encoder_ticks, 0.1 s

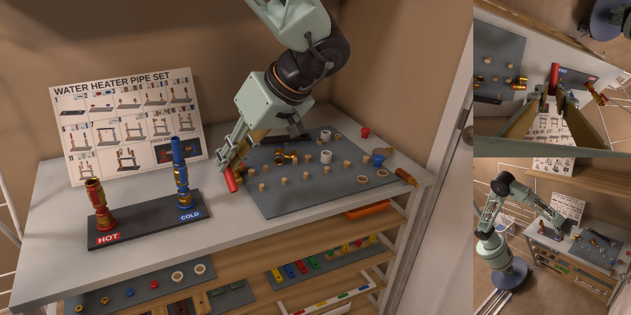R joints 29 36 99 33 65 -105, 726 -200 179, 4 55 -83, -84 47 27, 21. Torso joints 11. Base. Camera 137 -496 623, 75 35 -55, 40 -92 -4
2383,2456,3172,2428,2789,849,21,11,0,0,2048

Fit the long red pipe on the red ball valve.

2405,2455,3206,2490,2878,708,0,11,0,0,2048
